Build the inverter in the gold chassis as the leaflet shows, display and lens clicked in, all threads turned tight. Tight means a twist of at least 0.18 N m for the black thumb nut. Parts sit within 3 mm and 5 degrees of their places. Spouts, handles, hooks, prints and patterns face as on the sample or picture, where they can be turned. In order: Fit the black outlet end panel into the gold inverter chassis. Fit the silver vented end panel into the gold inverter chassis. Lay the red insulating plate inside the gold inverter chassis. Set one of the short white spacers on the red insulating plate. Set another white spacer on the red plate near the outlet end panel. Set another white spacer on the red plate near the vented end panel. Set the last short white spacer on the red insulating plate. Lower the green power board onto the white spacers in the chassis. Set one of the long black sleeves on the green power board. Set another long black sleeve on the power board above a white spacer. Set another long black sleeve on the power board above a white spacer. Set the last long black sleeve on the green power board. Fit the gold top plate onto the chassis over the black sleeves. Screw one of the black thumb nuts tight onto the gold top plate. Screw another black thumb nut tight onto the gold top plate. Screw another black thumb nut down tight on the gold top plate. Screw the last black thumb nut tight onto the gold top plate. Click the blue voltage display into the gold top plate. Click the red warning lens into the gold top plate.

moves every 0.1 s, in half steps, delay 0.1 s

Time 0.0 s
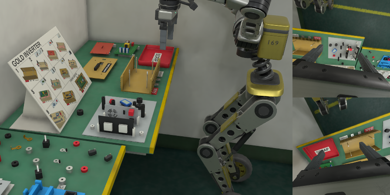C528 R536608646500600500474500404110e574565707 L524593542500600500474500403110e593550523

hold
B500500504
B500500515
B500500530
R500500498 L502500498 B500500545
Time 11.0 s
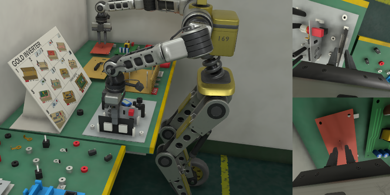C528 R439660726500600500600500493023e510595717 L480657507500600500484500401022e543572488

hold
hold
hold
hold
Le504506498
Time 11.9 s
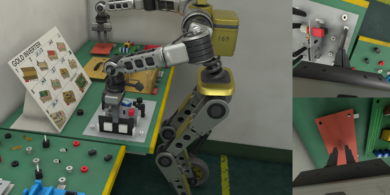C528 R439660726500600500600500493023e510595717 L480657507500600500484500401001e544578486

Le509526495
hold
Le504514498
hold
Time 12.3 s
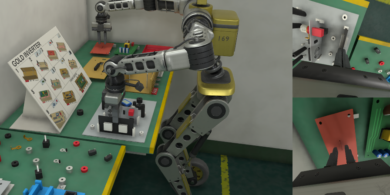C528 R439660726500600500600500493023e510595717 L480657507500600500484500401001e546582486

Le504514498
hold
Le502512498
hold
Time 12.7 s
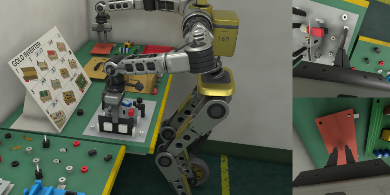C528 R439660726500600500600500493023e510595717 L480657507500600500484500401001e546584485

Le502510498
hold
Re500500498 Le504512500
hold
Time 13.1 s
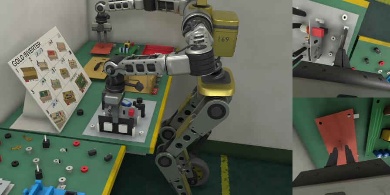C528 R439660726500600500600500492023e510595718 L480657507500600500484500401001e547586485

hold
Re500500498 Le502510500
hold
hold
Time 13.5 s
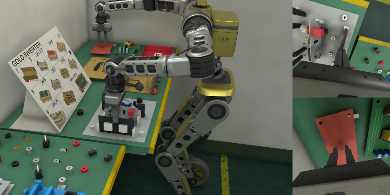C528 R439660726500600500600500492023e510595717 L480657507500600500484500401001e547588485

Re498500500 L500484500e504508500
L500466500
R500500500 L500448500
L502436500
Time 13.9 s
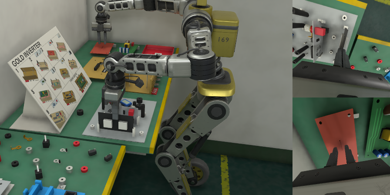C528 R439660726500600500600500492023e510595718 L480651507500600500484500401001e548589485

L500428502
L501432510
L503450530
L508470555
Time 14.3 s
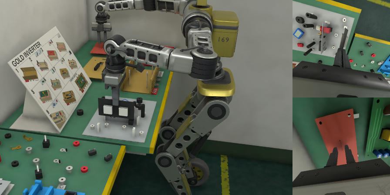C528 R439660726500600500600500493023e510595718 L481636512500600500484500401002e548588485

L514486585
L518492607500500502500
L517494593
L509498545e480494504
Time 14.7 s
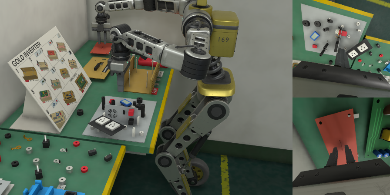C528 R439660726500600500600500493023e510595718 L484634530499600500484499401000e541589486

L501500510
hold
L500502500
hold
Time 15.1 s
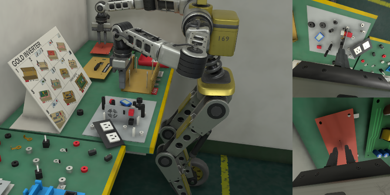C528 R439660726500600500600500493023e510594717 L484634531499600500484500401000e540588486

L500500500500500500540
L495504493502508502540
L488510481503520506540
L477522462505538511540
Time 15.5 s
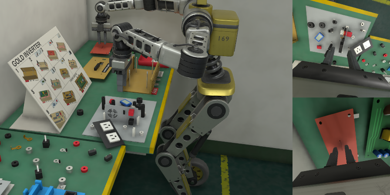C528 R439660726500600500600500493023e510594717 L483635529497600501477501403056e542588486

L467532445508556515530
L460536434508566519500
L458538432507572523500
L460538436505566526500
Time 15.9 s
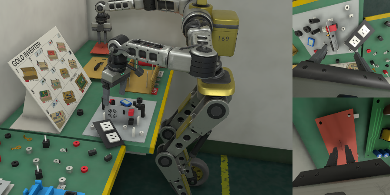C528 R439660726500600500600500493023e510594717 L475643516487598511435500424086e550587485

L465538444503558524500
L477536460500540516500
L490536481499520508500
L495526495498508504500
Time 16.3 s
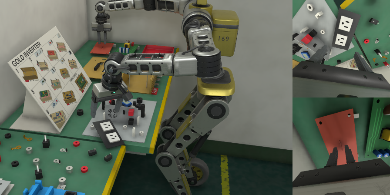C528 R439660726500600500600500493023e510594717 L470652507479596518416492447086e551587485

L498512498
hold
hold
L500500502
hold
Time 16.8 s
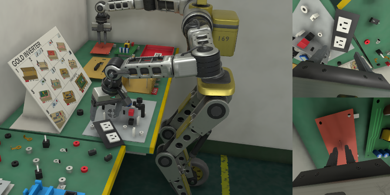C528 R439660726500600500600500493023e510594717 L469653507479596518416491447086e551587485

L500500500
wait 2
L500506500
L500516500
L500528500
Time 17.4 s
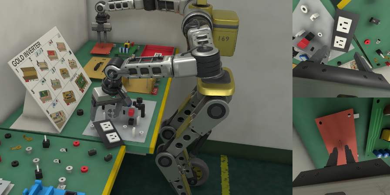C528 R439660726500600500600500493023e510594717 L469654507479596518416491447086e551587485

L500534500
L500536500
L500536500
L498530500
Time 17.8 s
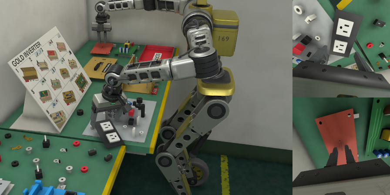C528 R439660726500600500600500493023e510594717 L469661507479596518416491447086e549587485

L500526500
L500516500
L500506500
hold
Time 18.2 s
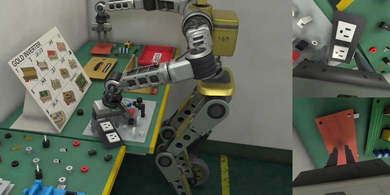C528 R439660726500600500600500493023e510594717 L469666507479596518416491447086e548588485

L500500500500500500460
L500500500500500500460
L500500500500500500460
L500500500500500500490
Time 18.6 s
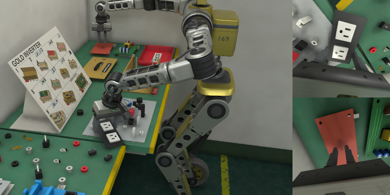C528 R439660726500600500600500493023e510594717 L469666507479596518416491447071e548588485

L500500500500500500490
L500500500500500500490
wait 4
L500484500
L500468500
L500454500
L500444500
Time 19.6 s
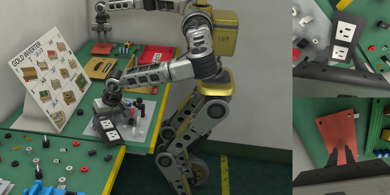C528 R439660726500600500600500493023e510594717 L469661507479596518416491447071e549587485

L500424500
L500408502
L501406512504506502500e510504497
L503414528506514503500
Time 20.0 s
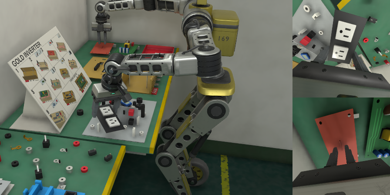C528 R439660726500600500600500493023e510594717 L470641508478596519415491448071e552586485

L506436550511524505500
L510458569515532508500
L512476583519538512500
L512490587520540514500
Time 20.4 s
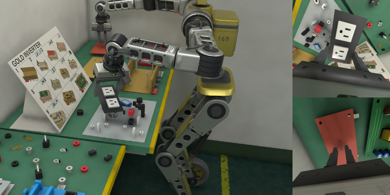C528 R439660726500600500600500493023e510594717 L471631520478593531407490464071e553587485

L512496589520540516500
R500500498 L512494589520540520500
R505492489500504500500 L514492589521538522500
R511482475500510500500 L514492587521536522500
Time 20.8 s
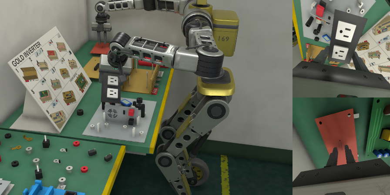C528 R439659725500600500600500491023e510594718 L474630542479582553402479495071e552587485

R521468451500518500500 L514492587521534524500
R528458428500528500500 L512492587521534526500
R536452411500534500500 L514492587519532528500
R539448403500536500500e516470516 L514490587520530530500
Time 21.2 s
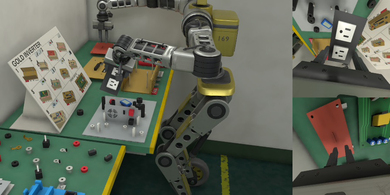C528 R444652713500600500597500476023e516590724 L477628559481570568408462513071e550587485

R539446401498538498500e509468507 L514490587522530532500
R541446401498538498500 L512490585522528534500
R541446401500538498500 L514492585520526536500
R539444401500538498500 L514490585520524536500
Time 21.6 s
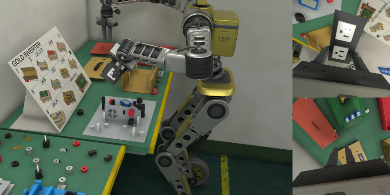C528 R453641692500600500587500450023e517583725 L480626578482554582425439523071e543589486

R539446401498538498500 L514490585520522536500
R539446401498538500500 L514490585523520538500
R541446401500538500500e476464469 L514490583523516540500e442516517
R539446401500538498500e473460461 L514490583521514540500e440526521
